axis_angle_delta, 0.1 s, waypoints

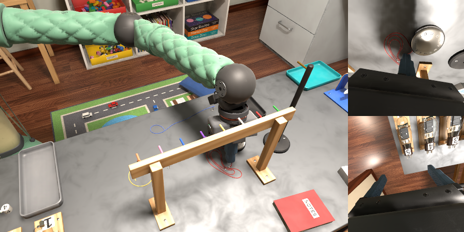R 885 54 177, 0 0 -100, 0 100 0, 110. L 738 865 16, 27 -6 -96, 21 98 0, 0. Camera 1037 585 586, -63 26 -73, 40 92 -1

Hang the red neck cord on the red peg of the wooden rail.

right position: -0.1 0.1 0.1; rotation: 0.68 -0.59 0.43 0.1
left position: -0.5 0.0 1.0; rotation: 0.05 -0.96 0.26 0.4
